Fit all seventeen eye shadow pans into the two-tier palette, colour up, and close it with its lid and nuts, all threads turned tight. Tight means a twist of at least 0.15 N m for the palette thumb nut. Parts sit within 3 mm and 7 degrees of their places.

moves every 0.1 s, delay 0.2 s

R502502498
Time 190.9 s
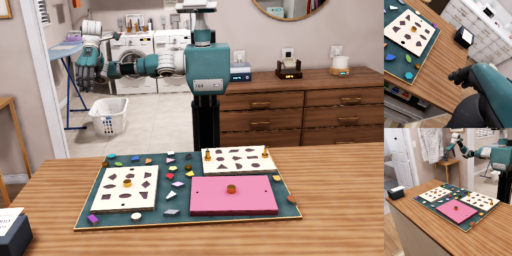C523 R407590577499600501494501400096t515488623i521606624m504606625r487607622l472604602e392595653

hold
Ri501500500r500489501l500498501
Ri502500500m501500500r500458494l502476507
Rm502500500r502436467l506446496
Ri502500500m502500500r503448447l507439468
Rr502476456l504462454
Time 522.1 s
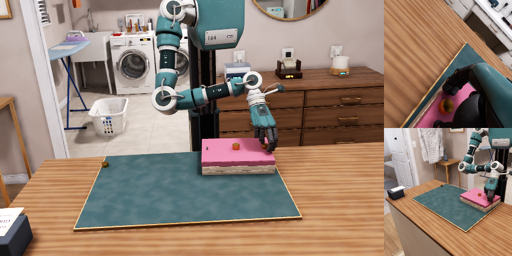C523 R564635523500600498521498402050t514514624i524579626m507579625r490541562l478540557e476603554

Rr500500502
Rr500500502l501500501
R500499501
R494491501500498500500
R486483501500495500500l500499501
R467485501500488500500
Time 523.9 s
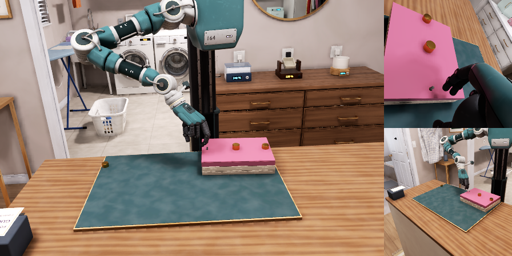C523 R498629525499600500586501449050t515515624i524579626m507579625r490541566l479539560e408548563

R465501501500486500500
R465501502500486500500
R465501502501486500500
R463501502501486501500
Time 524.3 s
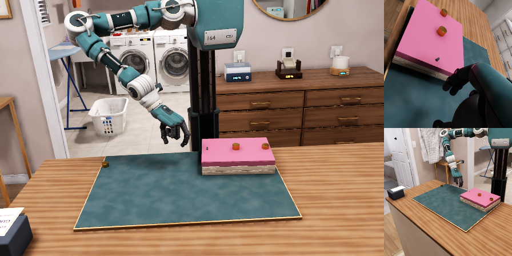C523 R480629525499600499594500467050t515515624i524579626m507579625r490541566l479539560e404535569

R455501502500483501500
R445501503500479500500
R439501502500477500500
R438501502501477500500
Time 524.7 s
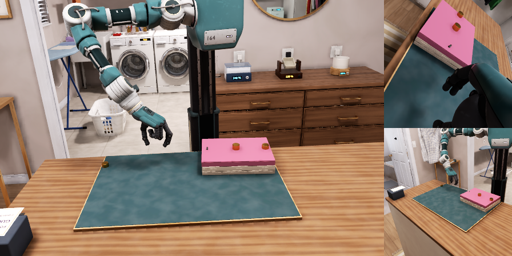C523 R463630525498600500599502487050t515515624i524579626m507579625r490541566l479539560e402529573

R438502502501477500500
R439506502500477500500
R448516502500480501500
R461526502501485501500
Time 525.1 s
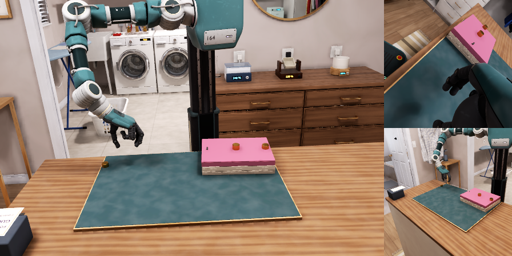C523 R437629526499600500598501520050t515515624i524579626m507579625r490541566l479539560e402527574

R478529502501491501500
R492526501500496501500
R500516501
hold
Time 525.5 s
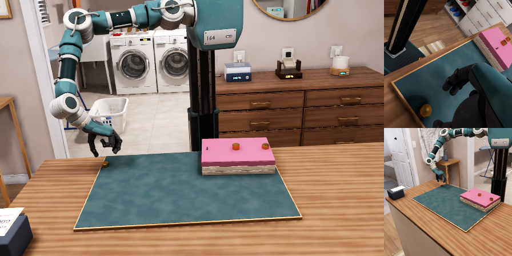C523 R419638526500600501591500541050t515515624i524579626m507579625r490541566l479539560e404535569

hold
R501501500
R500501500500501501500
R499498502500506500500
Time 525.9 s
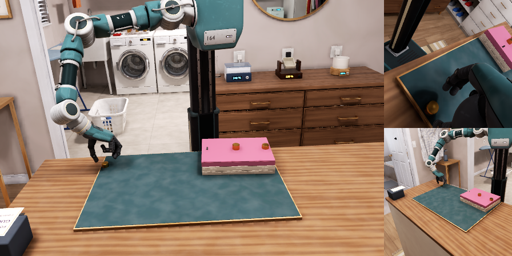C523 R419641526499600500591501542050t515515624i524579626m507579625r490541566l479539560e404538568

R497494504501512500500
R497498505501513500500
R498506504500511501500
R500508502
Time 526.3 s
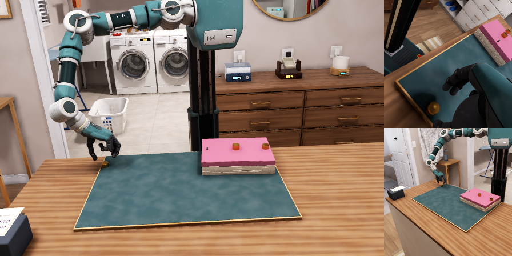C523 R418640527499600501595501531050t515515624i524579626m507579625r490541566l479539560e404536570

R500504500500502500500
hold
hold
hold
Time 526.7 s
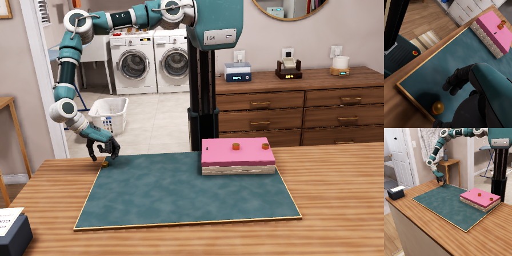C523 R417642528498600501597501524050t515515624i524579626m507579625r490541566l479539560e403535570

hold
R502500500
R503500500
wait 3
R500506499t500505500i500495500m500495500
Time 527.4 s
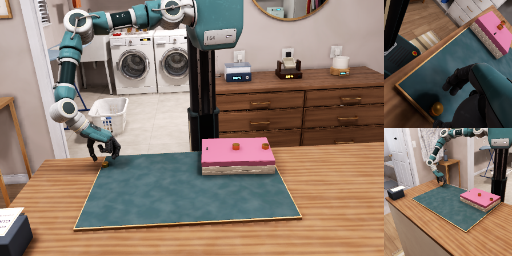C523 R418642528499600501597501524050t515515624i524579626m507579625r490541566l479539560e403535570

R500512499
R501515500t500505500i500495500m500495500
R501514500t500504500i500494500m500495500
R502510500t500503500i500494500m500495500
R501506500t500503500i500494500m500495500
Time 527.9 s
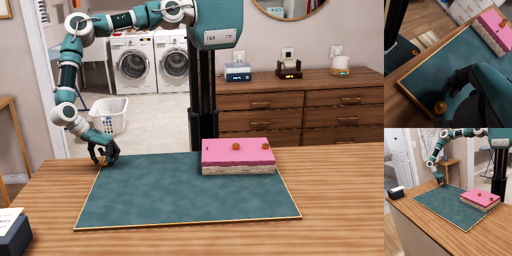C523 R417645528499600501597501524040t515519624i524574626m507574625r490541566l479539560e404538569

Rt500504500i500494500m500495500
Ri500494500m500495500
Rt500504500i500494500m500495500
Rt500504500i500494500m500495500
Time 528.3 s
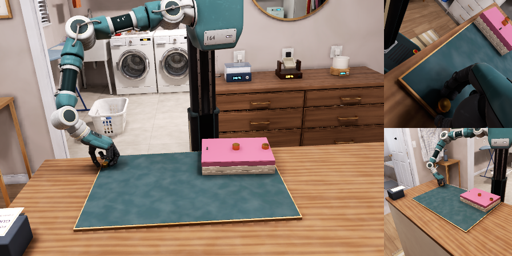C523 R417648527498600501597501524030t515523624i524567626m506568625r490541566l479539560e405540568

Rt500504500i500494500m500495500
Rt500499500i500499499m500495500
Rt500499500m500495500
Rm500495500
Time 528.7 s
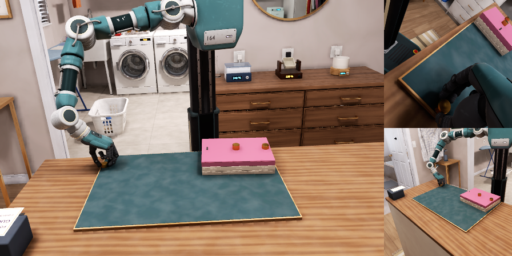C523 R417648528498600501597501525020t515526624i524561626m506562625r490541566l479539560e405540568

Rt500502500m500499500
Rt501508499i499497500m500499499l500500499
Rt501511498i499496499m500498498r500500497l501500497
Rt501509498
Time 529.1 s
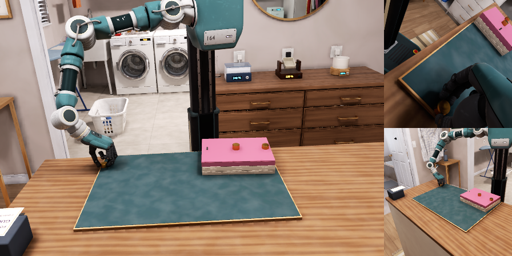C523 R417648528498600501597501525020t515524625i524561625m507558626r490541566l479539560e405540568

Rt501509498i499495499m499495498r500500497l501501497
Rt501511497i499494498r500500497l501501497
Rm499494498
R501500500m500495498r500500497l500500498
